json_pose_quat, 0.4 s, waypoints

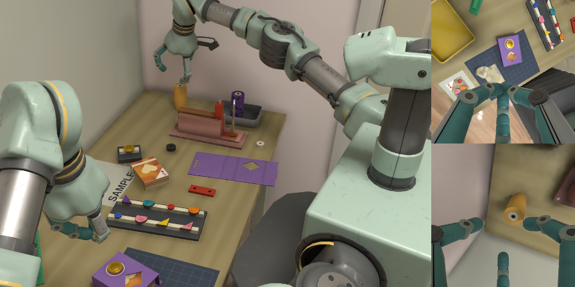R 704 -441 124, 26 -17 -95, 8 98 -16, 64, tips 0 -40 142, 35 20 142, -35 20 142. L 382 257 235, 7 -25 -97, 26 -93 26, 0, tips 0 7 147, 6 -5 147, -7 -4 147. Base. Camera -25 615 744, 41 -72 -56, -86 -50 2
{"right": {"position": [0.704, -0.441, 0.124], "rotation": [0.135, 0.029, 0.987, -0.083], "gripper": 0.064, "thumb": [0.000, -0.040, 0.142], "index": [0.035, 0.020, 0.142], "middle": [-0.035, 0.020, 0.142]}, "left": {"position": [0.382, 0.257, 0.235], "rotation": [0.130, 0.982, 0.134, 0.016], "gripper": 0.000, "thumb": [0.000, 0.007, 0.147], "index": [0.006, -0.005, 0.147], "middle": [-0.007, -0.004, 0.147]}, "base": [0.000, 0.000, 0.000]}

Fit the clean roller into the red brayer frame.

{"right": {"position": [0.701, -0.442, 0.114], "rotation": [0.149, 0.020, 0.985, -0.083], "index": [0.033, 0.019, 0.140], "middle": [-0.034, 0.020, 0.141]}, "left": {"position": [0.382, 0.256, 0.235], "rotation": [0.129, 0.982, 0.134, 0.017], "thumb": [0.000, 0.004, 0.145], "index": [0.002, -0.002, 0.144], "middle": [-0.003, -0.002, 0.144]}}
